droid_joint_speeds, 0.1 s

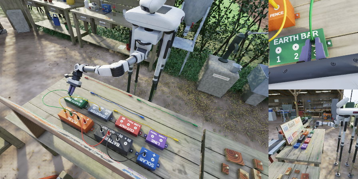R joints 3 93 107 90 -47 -80 -104, 775 -400 68, 71 0 -70, 0 -100 0, 12. Torso joints 662. Base. Camera 1208 311 854, -67 -24 -71, -42 90 9

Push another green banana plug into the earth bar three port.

[-0.01, 0.01, -0.03, 0.01, -0.03, -0.01, 0.03, 0.80, 0.001, 0.000, 0.000, 0.00]
